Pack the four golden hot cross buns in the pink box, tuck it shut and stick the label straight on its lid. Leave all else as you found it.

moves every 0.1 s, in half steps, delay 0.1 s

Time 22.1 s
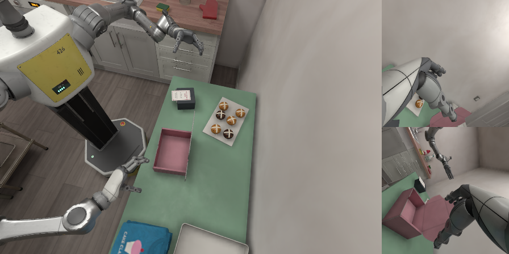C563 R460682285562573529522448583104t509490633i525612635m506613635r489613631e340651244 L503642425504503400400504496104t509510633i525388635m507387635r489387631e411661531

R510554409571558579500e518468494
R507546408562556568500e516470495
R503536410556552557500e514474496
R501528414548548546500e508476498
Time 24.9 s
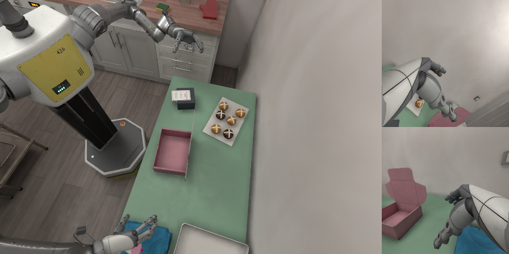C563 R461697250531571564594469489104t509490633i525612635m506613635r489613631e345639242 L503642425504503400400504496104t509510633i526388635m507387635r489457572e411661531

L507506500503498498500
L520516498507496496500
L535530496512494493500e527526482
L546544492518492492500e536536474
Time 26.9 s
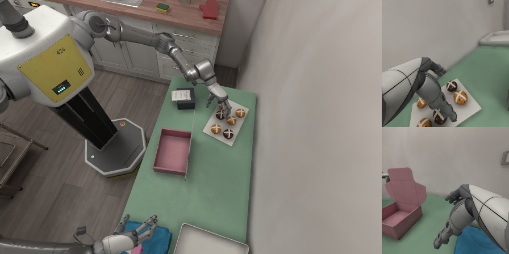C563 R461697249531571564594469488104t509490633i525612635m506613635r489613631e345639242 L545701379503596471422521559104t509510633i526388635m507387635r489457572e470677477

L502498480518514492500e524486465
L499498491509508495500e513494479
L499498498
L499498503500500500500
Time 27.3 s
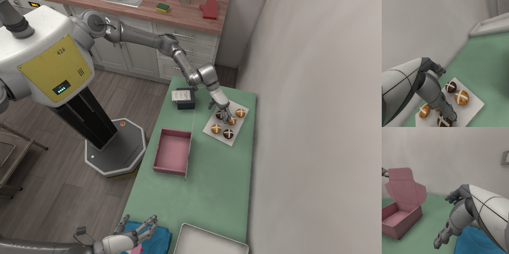C563 R461697249531571564594469488104t509490633i525612635m506613635r489613631e345639242 L546702374506599485430515570104t509510633i526388635m507387635r489457572e475673471

hold
hold
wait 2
L497498502
L495496503
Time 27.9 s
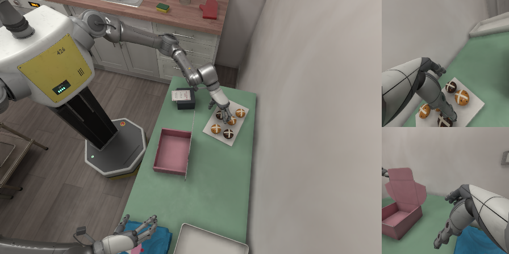C563 R461697249531571564594469488104t509490633i525612635m506613635r489613631e345639242 L546702374506599485430515570104t509510633i526388635m507387635r489457572e475673471

hold
hold
hold
L503508501498508501500t501496501i500503501m500502500
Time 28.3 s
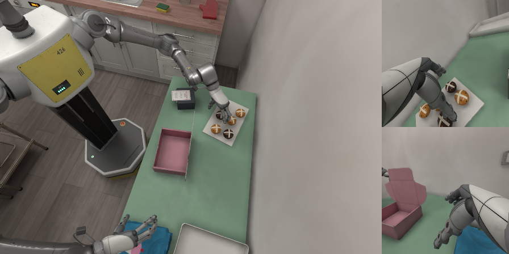C563 R461697250531571564594469488104t509490633i525612635m506613635r489613631e345639242 L546701374506599485430515570104t509510633i526388635m507387635r489457572e475673471

L506518499499518503500t501492501i500507501m500506500
L511528498500526504500t502490500i500509500m500509500
L512532497499532505500t501496500i500509500m500510500
L514534496498534504500t500497500i500502499m500505500
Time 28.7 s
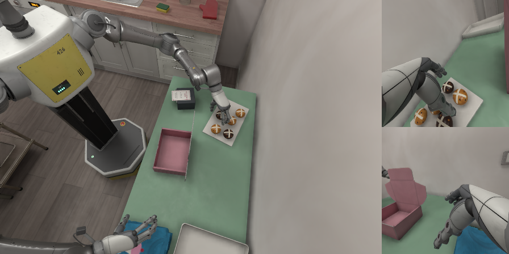C563 R461697249531571564594469488104t509490633i525612635m506613635r489613631e345639242 L547706374501599484440513579088t510501634i526397636m506395635r489457572e476672470

L515534498498534504500t500499500m501500500
L514532496498532504500t500492500i500502500m500502500r500500499
L512530497498530504500t500500499i500502500m500502500r501500500
L509524499498524504500t500499500i500502500
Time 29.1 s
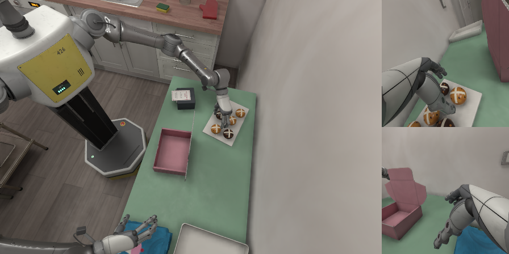C563 R461697250531571564594469488104t509490633i525612635m506613635r489613631e345639242 L550714373494598483461513591081t511496634i526399635m507399635r489457571e480669465

L506516499498518501500t500502500
Lr499500500
L498500501500502500500r499500500
hold
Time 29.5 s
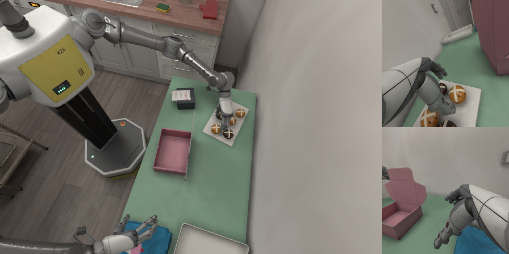C563 R461697249531571564594469488104t509490633i525612635m506613635r489613631e345639242 L552717372491598483471514595081t511498634i526400635m507400635r489457571e481668459

L498498501
L498500501t500498500i500502500m500502500
L496518498t501495500i500506500m500505500
L494538494m500505500
L493554492t501495500i500506500m500505500
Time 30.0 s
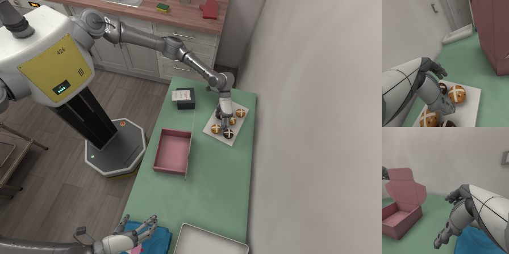C563 R461697249531571564594469488104t509490633i525612635m506613635r489613631e345639242 L552718372491598483470514594077t511496634i526403635m507402635r489457571e481669459

L492556491t501495500i500506500m500505500
L493550492t501495500i500506500m500505500
L494536494t501495500i500505500m500505500
L495518499t501495500i500505500m500505500
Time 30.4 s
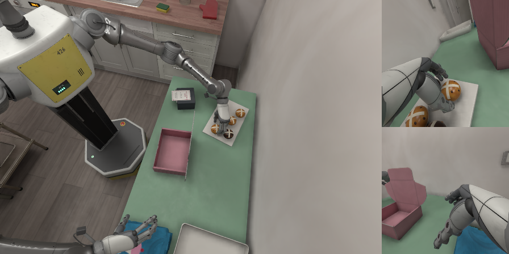C563 R461697249531571564594469488104t509490633i525612635m506613635r489613631e345639242 L551730370491598483470514595063t512490634i526411635m507409635r489457571e480674454

L497506502t501496500i500505500m500505500
Lt501496500i500500501m500505500
Lt500501500i500499500m500505500
Lt500498500i500502500m500501500
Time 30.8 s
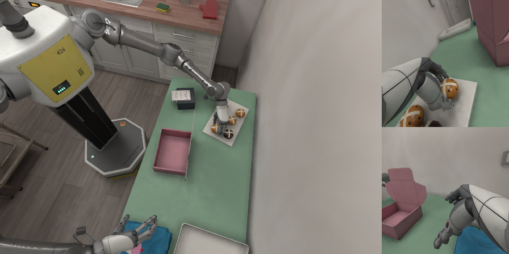C563 R461697249531571564594469488104t509490633i525612635m506613635r489613631e345639242 L550732370491598483470514594055t513485634i526415636m507414635r489457571e479675454

Lt500494500i500504499m500502499r500500498
Lt500493500r500500497
Lt500493500i499504500m500503500r500500497
L498492501t500494500m500503500r500500497
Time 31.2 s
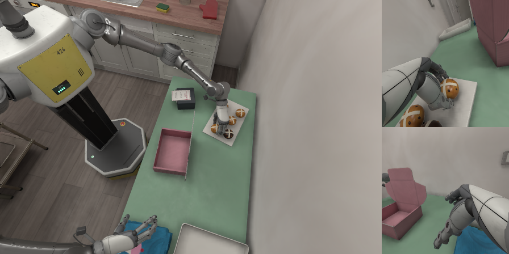C563 R461697249531571564594469488104t509490633i525612635m506613635r489613631e345639242 L550733370491598483470514594053t513484634i526415635m507415635r489457569e479675454

L498470501t500495500r500500497
L498442504t500495499r500500497
L490418510
L478410517500498500500t500494499r500499498e508466546
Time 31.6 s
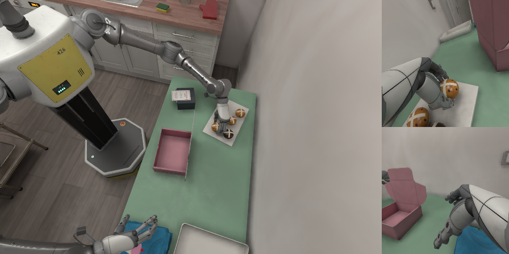C563 R461697249531571564594469488104t509490633i525612635m506613635r489613631e345639242 L550725370491598483470514594052t513484634i525416636m507416635r489457565e480673456

L450424529499496498500
L421444539499496498500
L401460548497496499500t500495499r500499499
L395468549498494501500t500494499i500504499m500503499
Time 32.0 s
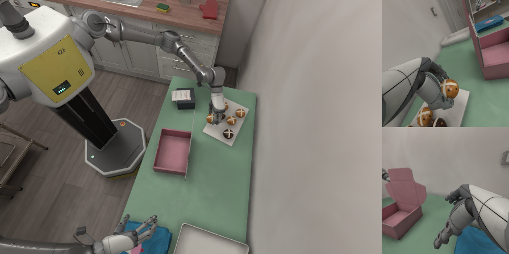C563 R461697250531571564594469489104t509490633i525612635m506613635r489613631e345639242 L538711376493598483468514594051t513483634i525416636m507416635r489456564e478668472

L395474549498494501500t500494499
L394474548499494498500t499494500
L392476542499494498500t499494500
L390476529498494501500t499494500
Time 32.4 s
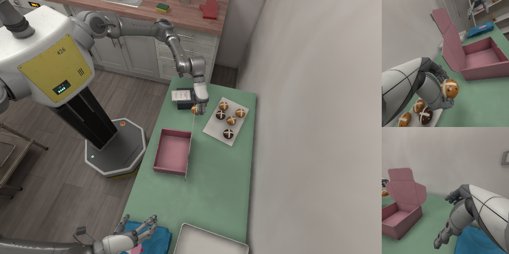C563 R461697250531571564594469489104t509490633i525612635m506613635r489613631e345639242 L517705386496598482464516592050t513483634i526417635m507417635r489455563e467666492

L390482501498492501500t499494500i500503500
L398490471499490498500t499494499
L422500434498490497500t499494499e492580447
L448508406499492498500t499495499
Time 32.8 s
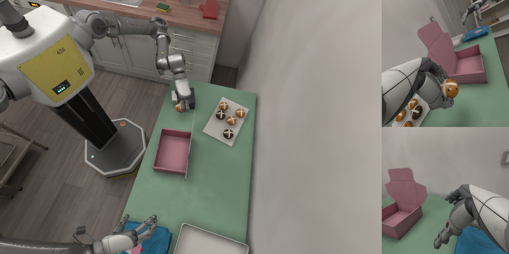C563 R461697250531571564594469488104t509490633i525612635m506613635r489613631e345639242 L495702384499598480458517589049t513482634i526417635m507417635r489455563e459670500

L473514389499494498500t499495500
L487516385499494498500t499495500
L492518387498494497500t499494500i500504500m500503500
L493518388498494497500t499494499
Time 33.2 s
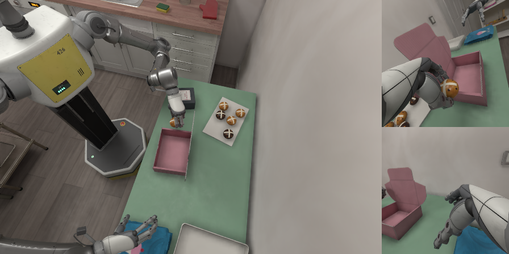C563 R461698249531571564594469488104t509490633i525612635m506613635r489613631e345639242 L490705360501598480453518587048t513482634i526417635m507418635r489455563e462686479

L493518388498494497500t499494499
L496518389498494497500t499494499
L497518391498494497500t499494499
L496518398498494497500t499494499
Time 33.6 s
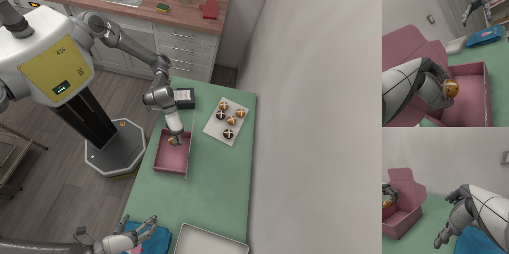C563 R461697249531571564594469488104t509490633i525612635m506613635r489613631e345639242 L490709336504598480450520584048t513482634i526418636m507418635r489455563e464695454

L498514420499494498500t498494499
L498510445t498495499
L500504472497498499500t498495499
Lt498495499
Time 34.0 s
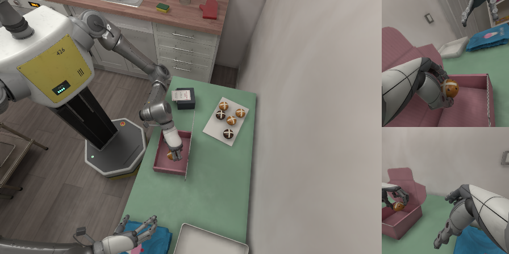C563 R461698249531571564594469488104t509490633i525612635m506613635r489613631e345639242 L489712320505598480448520583047t513482634i526418636m507418635r489455563e463697436

Lt498494499
Lt498494499
Lt498494499
Lt498495500
Lt498495500
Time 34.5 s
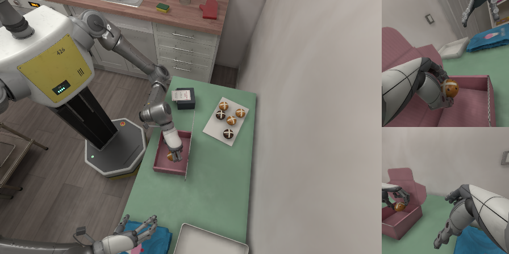C563 R461697249531571564594469488104t509490633i525612635m506613635r489613631e345639242 L490712320506598479447521582047t513481634i526418636m507418635r489455563e462698435

L502500503t498495499
Lt498493499i499504499m500503500
L500498504t498493499
Lt498493499
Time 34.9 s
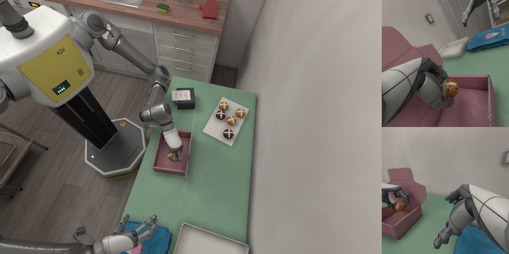C563 R461697249531571564594469488104t509490633i525612635m506613635r489613631e345639242 L490713320506598479447521582047t513482634i526419635m507419636r489455563e462698435

Lt498493499
L505510501t498493499i500504500
L517530497499496498500t498493499
L519548496t498493499
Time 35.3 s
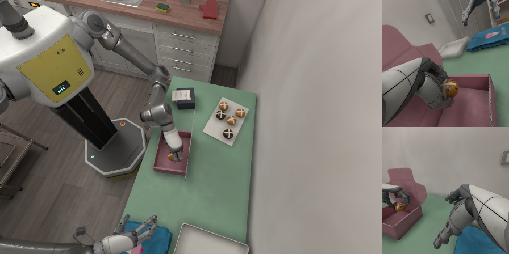C563 R461697249531571564594469488104t509490633i525612635m506613635r489613631e345639242 L491714320506598479447521582046t513481634i526419636m507419636r489455563e462698435

L513556499t497493499
L508560502500498500500t497494499
L504560502t497494499
L499552503t497493499
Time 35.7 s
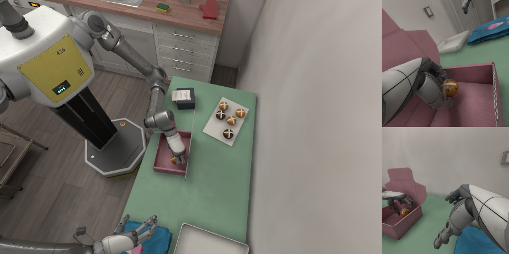C563 R461697249531571564594469488104t509490633i525612635m506613635r489613631e345639242 L494727319506598479445521581046t513481634i526419636m507419636r489455563e459701435

L498538501t497493499
L499524503t497493499
Lt497494499
Lt497494499
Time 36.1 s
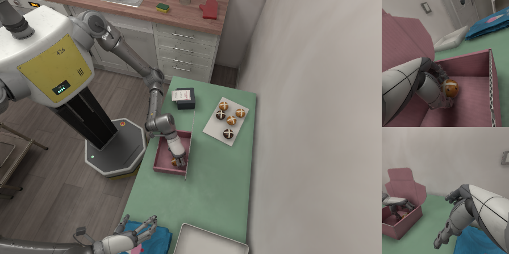C563 R461697249531571564594469488104t509490633i525612635m506613635r489613631e345639242 L494734319506598479445521581046t513481634i526419636m507419636r489455563e455704435

Lt497494499
Lt497493499
Lt497493499
Lt497494499
L498496501t497494499
Lt497494499
Lt497494499
Lt497494499
Lt497494499
Lt498495499i500502499
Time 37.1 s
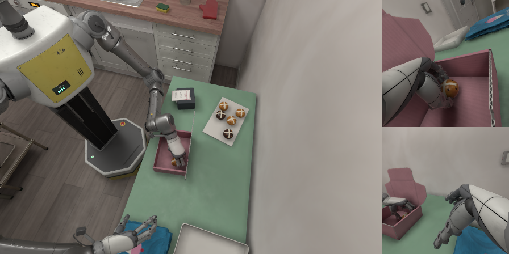C563 R461697249531571564594469488104t509490633i525612635m506613635r489613631e345639242 L494734319506598479445521581046t513481634i526419636m507419636r489455563e455704435

Lt499498500i500501500m500501500
Lt500501500i500499500m500499500
hold
Lt500501500i500499500m500499500
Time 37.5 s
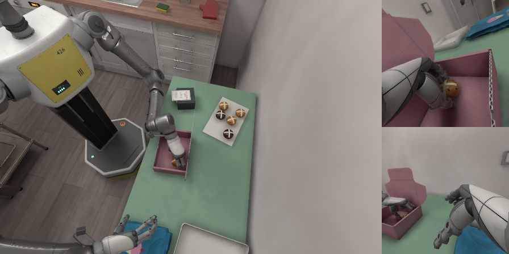C563 R461697249531571564594469488104t509490633i525612635m506613635r489613631e345639242 L494734319506598479445521581048t513483634i526418636m507419636r489455563e455704435

Lt500501500i500499500m500499500
Lt500503500i500497500m500497500
Lt499506500i500492500m500492500r500501502
Lt499505500i500493500r500501505
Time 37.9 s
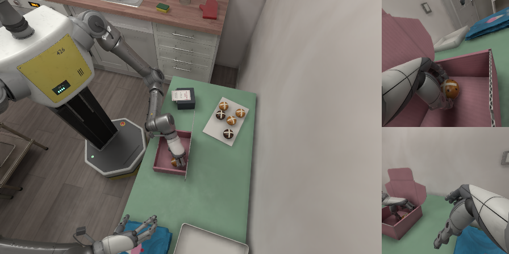C563 R461697249531571564594469488104t509490633i525612635m506613635r489613631e345639242 L494734319506598479445521581053t513485634i526416636m507416636r489455563e455704435

Lt500502500m500496500r500501506
Li499500500r500501505
hold
Lr500500502
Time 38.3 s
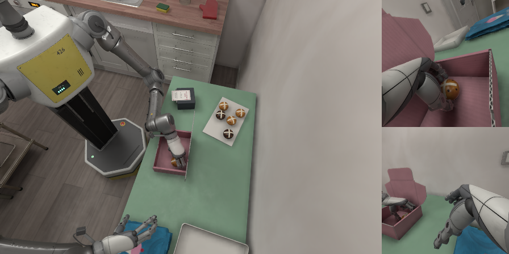C563 R461697249531571564594469488104t509490633i525612635m506613635r489613631e345639242 L494734319506598479445521581061t512488634i525411636m507410636r489457570e455704435

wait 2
L499474503t500503500i500496500m500497500
L499448503t499506500i500493500m500493500
L498430504t498509500i500490500m500490500e530474496
L494426506
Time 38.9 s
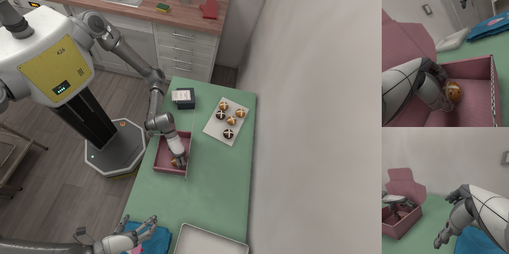C563 R461697249531571564594469488104t509490633i525612635m506613635r489613631e345639242 L494729319506597479445521581067t512491634i525407636m507407636r489456571e457703435

L487418510
L481420523
L484442556
L491470588499498503500
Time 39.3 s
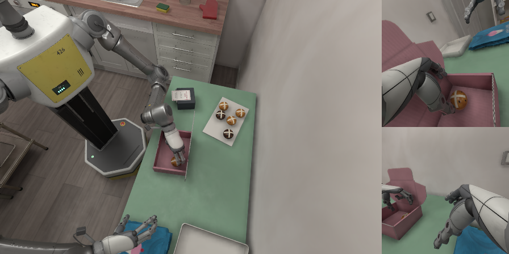C563 R461697249531571564594469488104t509490633i525612635m506613635r489613631e345639242 L491713321507597479445522581081t511497634i525400636m507400636r489456571e462698435

L499488609500496504500
L500496616500496504500
L502500615500498504500
L501502613500498504500
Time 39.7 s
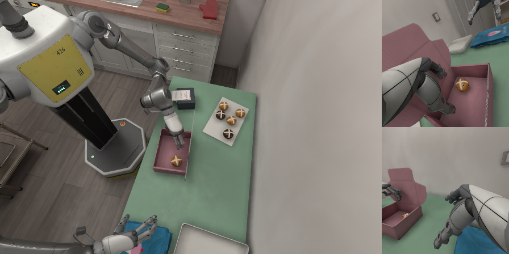C563 R461697249531571564594469488104t509490633i525612635m506613635r489613631e345639242 L490709338506597478444521580081t511497634i525400636m507400636r489456571e460698453

L502502615500496504500e479476611
L503500614500496504500e476470611
L512502613500496504500
L523502612500496504500
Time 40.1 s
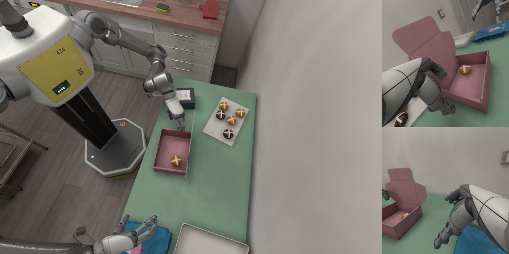C563 R461697249531571564594469488104t509490633i525612635m506613635r489613631e345639242 L490709364503597478441520578081t511497634i525400636m507400636r489456571e455694477

L537504603500496504500
L552506597500496504500
L566506586499496505500
L580506574499494505500
